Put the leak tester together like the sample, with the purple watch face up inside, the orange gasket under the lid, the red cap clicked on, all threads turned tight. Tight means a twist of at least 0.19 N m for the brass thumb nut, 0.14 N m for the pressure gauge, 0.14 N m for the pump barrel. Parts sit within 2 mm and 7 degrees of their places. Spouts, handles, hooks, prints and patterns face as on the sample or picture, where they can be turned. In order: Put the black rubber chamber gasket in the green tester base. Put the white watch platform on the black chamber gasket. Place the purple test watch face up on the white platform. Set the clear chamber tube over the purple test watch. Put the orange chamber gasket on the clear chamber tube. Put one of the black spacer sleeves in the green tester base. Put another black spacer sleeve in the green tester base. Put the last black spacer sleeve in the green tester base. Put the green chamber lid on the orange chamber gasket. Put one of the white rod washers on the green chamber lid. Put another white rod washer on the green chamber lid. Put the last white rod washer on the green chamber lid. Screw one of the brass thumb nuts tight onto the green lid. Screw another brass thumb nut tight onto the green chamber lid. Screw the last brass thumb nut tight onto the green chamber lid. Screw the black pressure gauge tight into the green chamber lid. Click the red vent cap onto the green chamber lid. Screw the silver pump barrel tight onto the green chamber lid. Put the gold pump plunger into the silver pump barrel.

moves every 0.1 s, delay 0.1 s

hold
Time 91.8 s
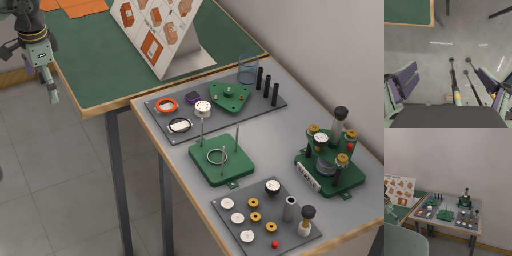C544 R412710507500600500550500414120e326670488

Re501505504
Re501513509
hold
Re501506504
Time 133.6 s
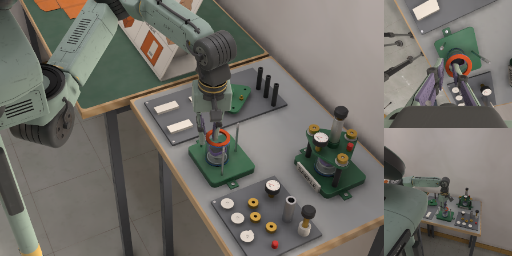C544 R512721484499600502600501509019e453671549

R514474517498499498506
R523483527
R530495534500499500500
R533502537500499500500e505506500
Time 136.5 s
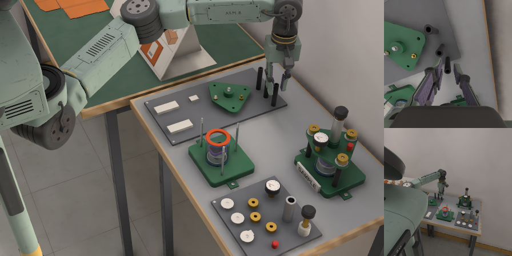C544 R559732537500600500600500509022e470686544

hold
hold
hold
R500498500
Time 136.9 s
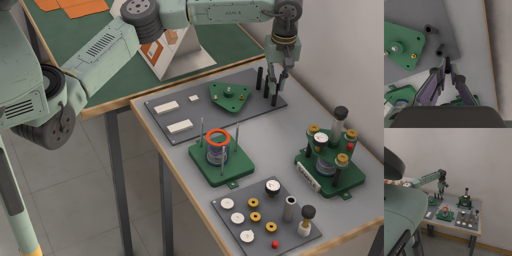C544 R559732537500600500600500509011e470686544

R500490500e502491497
R500479499
R498467495
R494460489
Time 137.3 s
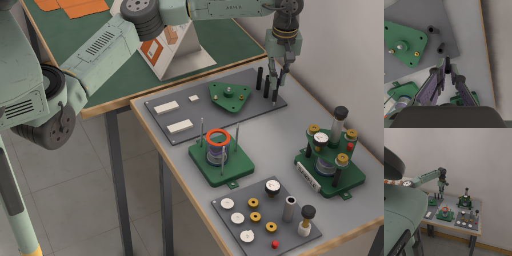C544 R559724536500600500600500509011e470681542

R487463477500501500500
R480471466e488481501
R477477460e486482502
R475478458500501501500e488485501
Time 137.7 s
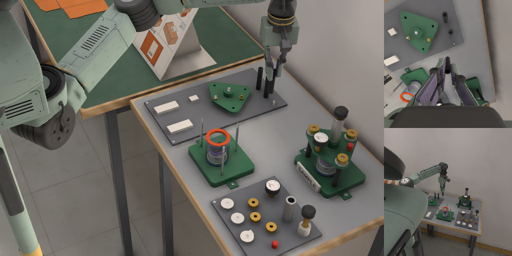C544 R550709521501600500600499508011e466673542

R475480458500502501500e491487500
R476480458e493487498
R476481458499501501500e494486496
R475481456499501501500
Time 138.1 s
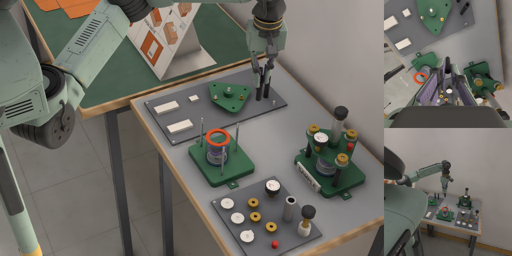C544 R539700502500600501600500506011e462667541

R475483456499501500500
R475486455499502500500
R474491456e500488492
R474496455499501501500e501488491
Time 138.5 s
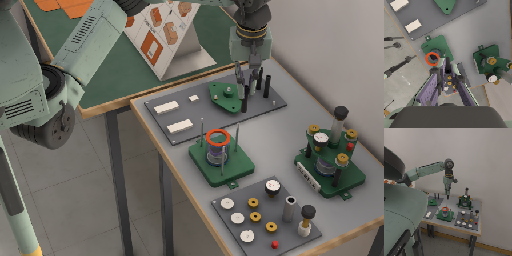C544 R528695483501600500600499504011e461662539

R476506458499501501500e503493493
R480514464
R487520476500501501500
R494519489
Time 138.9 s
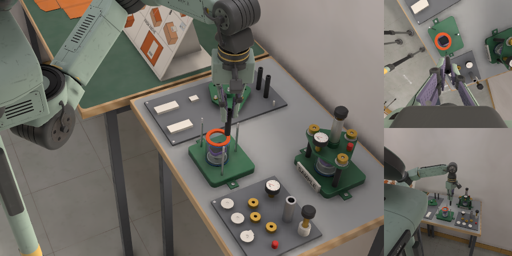C544 R521700471500600501600500502011e463660536

R498513497499500500500
hold
hold
hold
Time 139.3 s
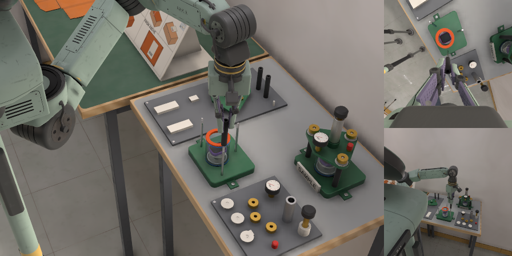C544 R520703470500600500600500502011e463661537

R501502500
R501505500
R501506500
R500507500
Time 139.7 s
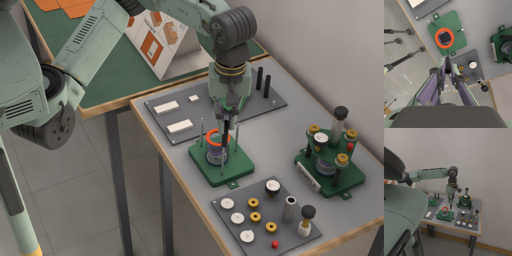C544 R521705470500600500600500502011e463662538

R500509500
R500512500
R500517500
R500522500
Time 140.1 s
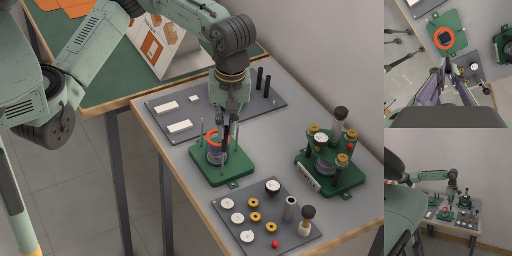C544 R520710470500600500600500502011e464664539

R500525500
R500526500e500508505
R500526500
R500524500
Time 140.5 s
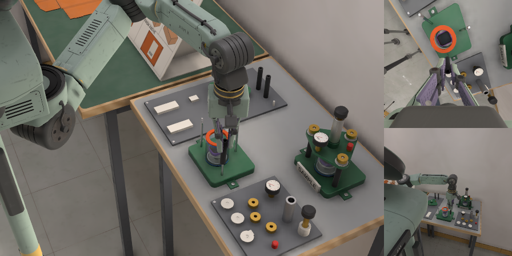C544 R520722470500600500600500502011e465668541

R500521500
R500518500
R501512500
R501507500
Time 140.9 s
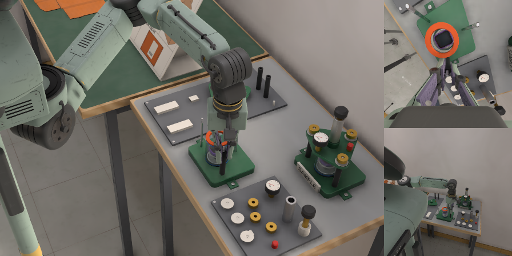C544 R520729470500600500600500502011e466672542

R501503500
hold
hold
R501501500500500499512
hold
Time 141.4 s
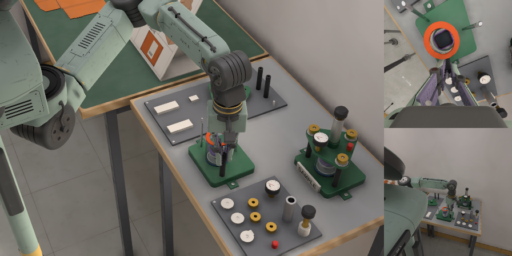C544 R520730470500600500600500502011e466672542

hold
R500500500
hold
hold
R500494500
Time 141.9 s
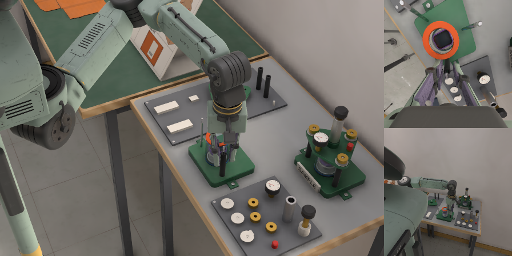C544 R521730470501600500600499502023e466672542

R500484500
R501472502
R502461505500500501500e494483495
R507463517500499501500
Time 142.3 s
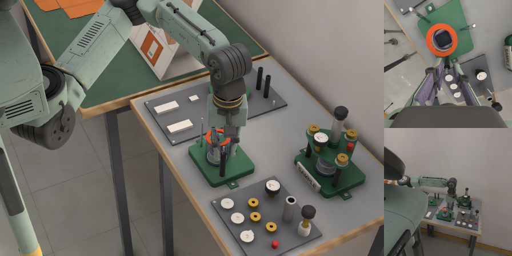C544 R521721470501600500600499502023e464668541

R514477533500497501500
R520490546500496500500
R522498550500496500500
R522501550500496500500e492507509
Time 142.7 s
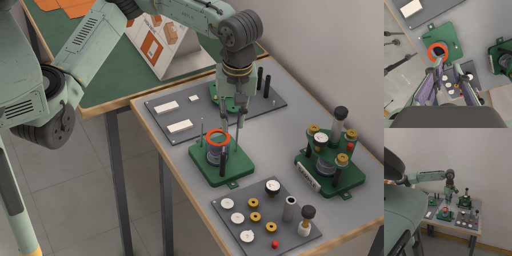C544 R529712488500600499600500507023e460669544

R522502549501496500500e493505507
R522503549501496500500e496506505
R522505549501496500500e499508504
R522506549501496499500e501508503
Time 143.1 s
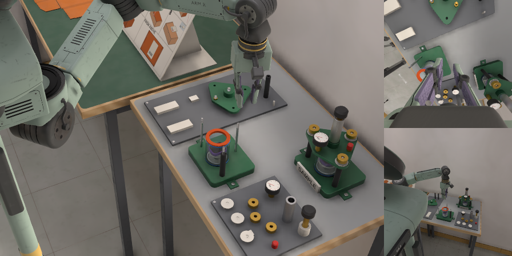C544 R537713507499600499599501512023e458672546

R522505548501497499500e503507501
R522505550501497500500e507507499
R522505550501496500500e510507497
R521508548501496499500e513506496
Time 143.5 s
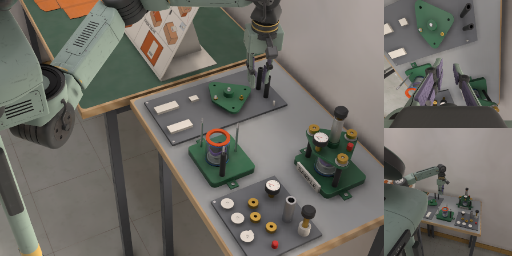C544 R546715528499600499598501518023e461675546

R521511545501496499500
R517514535501497499500
R510518520
R505515510
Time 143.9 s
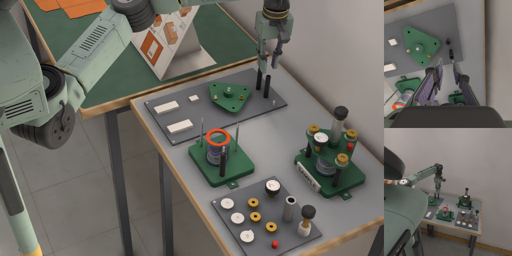C544 R554720545500600499597501523023e466680545

hold
R500502500
hold
hold
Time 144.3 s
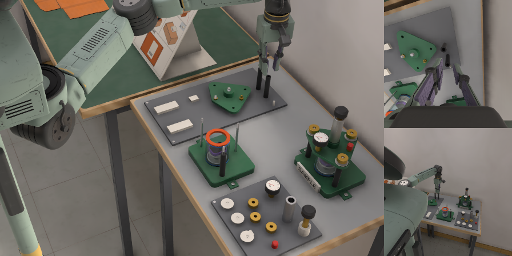C544 R554723547500600500597500522023e466680545

hold
R501509499
R501518498
R501522498500500500503
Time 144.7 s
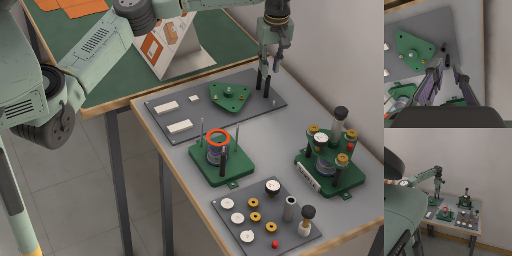C544 R555728546500600500597500523023e466683546

R500519499e500505503
R500512500
hold
hold
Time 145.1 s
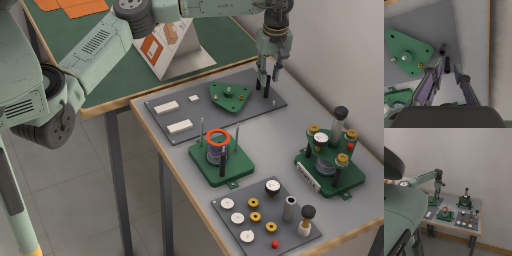C544 R555732546500600500597500523026e465684547

R500500500500500500483
hold
hold
hold
hold
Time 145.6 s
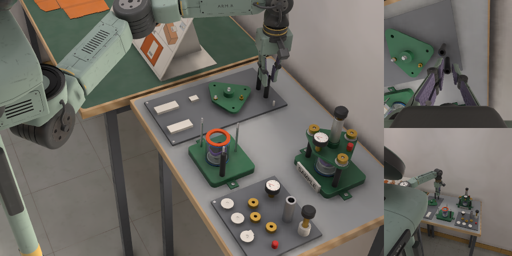C544 R555732546500600500597500523012e465684547

hold
R500499500
R500490500500500500497
R500479499
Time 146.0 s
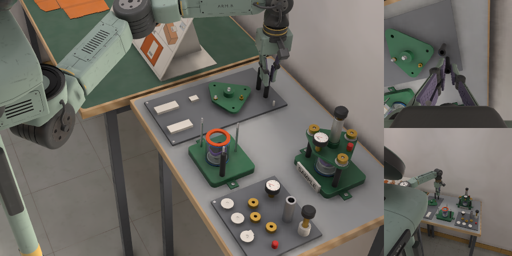C544 R555730546500600500597500523011e465684547

R496466495
R490460489
R480465478e485481502
R472474468e477481506
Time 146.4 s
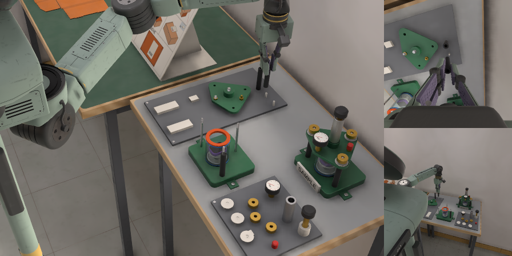C544 R550715541501600500597499522011e462676546

R468481464e475484507
R466483463e476486506
R466484462e478488505
R465483461e480488503
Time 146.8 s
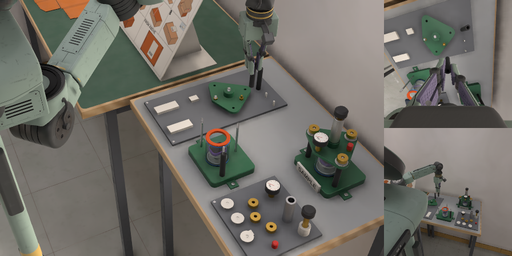C544 R537708527501600501597499522011e451670549

R466484462e482488501
R466484462e484488500
R466484462e486487498
R466485461e487486497
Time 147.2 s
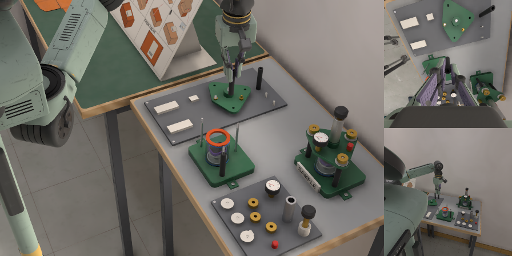C544 R521700508501600501597499522011e444664549

R467492463e488490498
R470500466e490493499
R481511478
R492516490
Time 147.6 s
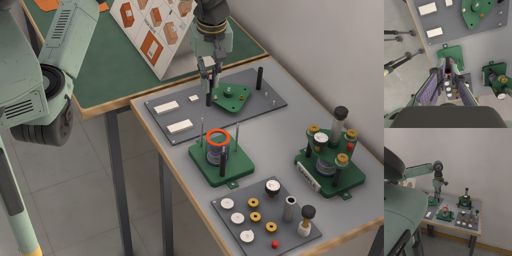C544 R509699495501600501597499522011e439661548

R498513497
hold
hold
hold
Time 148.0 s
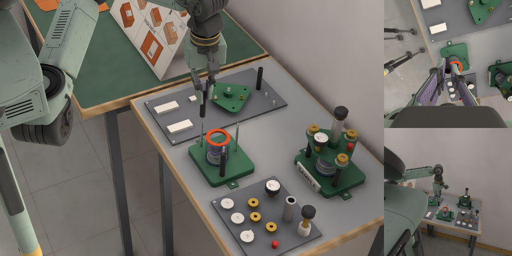C544 R508703494500600501597500523011e439662549

R499502500
R499504500500500499500
R499506500
R500507500
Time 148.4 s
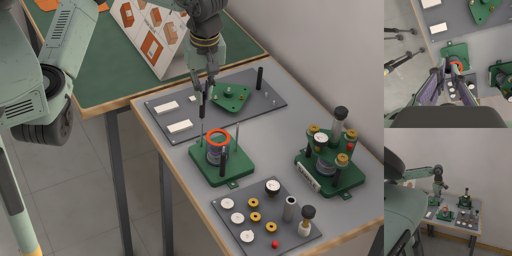C544 R508704494501600500597499523011e439663550

R500509500
R500512499
R500517500
R500523500
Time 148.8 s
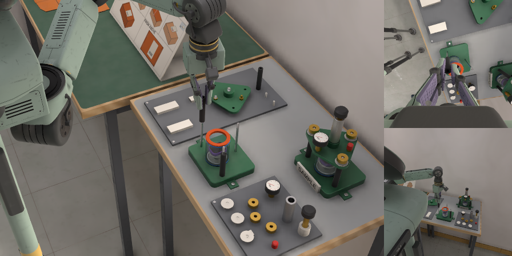C544 R508709494501600501597499523011e439665551

R500526500
R500525500
R500525500e499507504
R500524500
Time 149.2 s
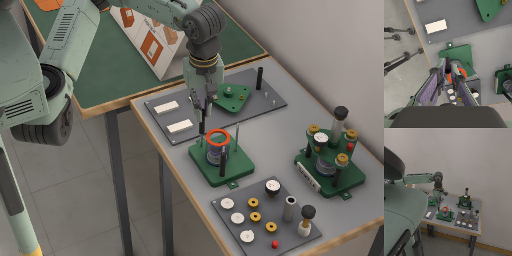C544 R508720494501600500597499522011e439669553

R500521500
R500518500
R500512500
R500507500
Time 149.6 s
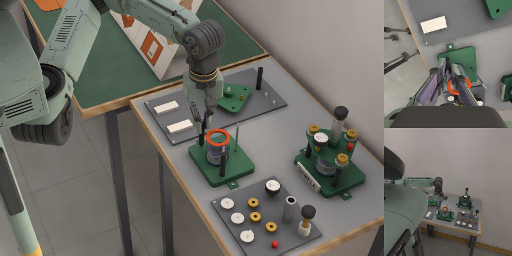C544 R508729494501600500597499523011e440672554

hold
hold
R500501500500500500512
hold
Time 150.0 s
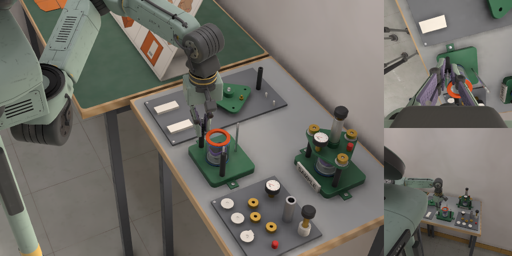C544 R508730494501600501597499523013e440672554

hold
hold
R500498500
R500490500
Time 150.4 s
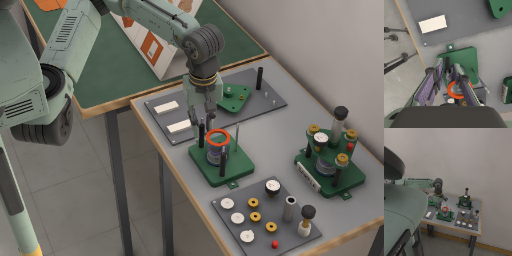C544 R508729494501600501597499523023e440673554

R500481500
R501470502500500501500
R503464506500501501500
R510474514500506501503
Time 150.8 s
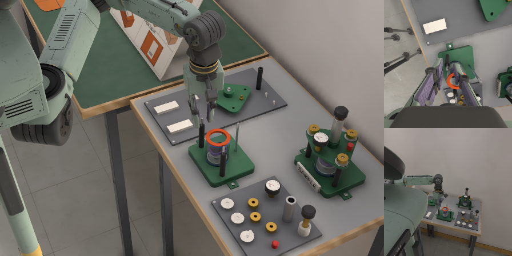C544 R508718495501600500598499522023e439669552

R516487524500512501503e503505501
R522497533500516500500e505511503
R526501538500517500500e507514504
R528503540500516500500e509514503
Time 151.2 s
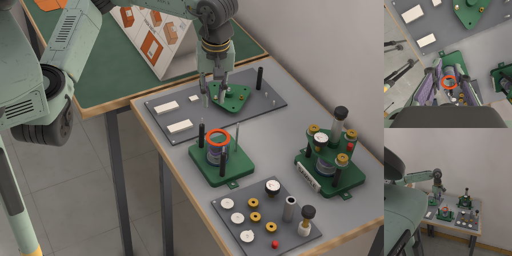C544 R519714510500600499600500498026e442673553

R528504540500516500500
R528504541501517499500
R529505542501517499500
R529505541501517499500e515509498
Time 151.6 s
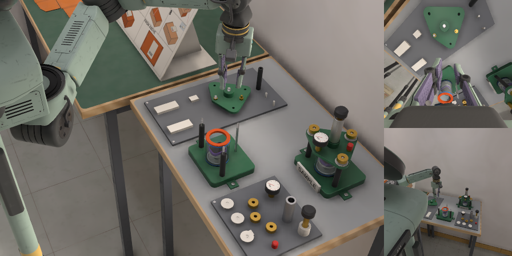C544 R530716526500600499597500476026e447679554

R528504542501518500500e515506496
R528504541501518500500e517505494
R529504541501517499500e521505492
R528506539501515499500e522505491
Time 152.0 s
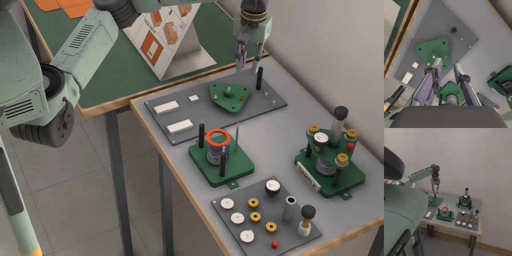C544 R542718544499600499588500452026e456681551

R524508535501514499500e521505491
R517512526501511499500
R510513515501507499500
R505508506
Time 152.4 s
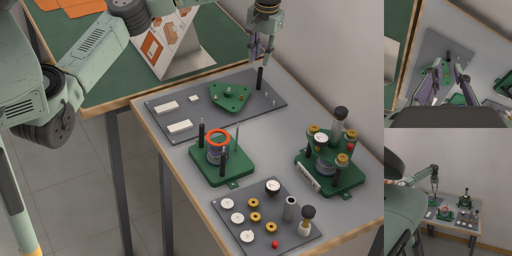C544 R549723555500600499578500438026e463684548

hold
R501500500
hold
R500501500501501500500
R500509499500504500500
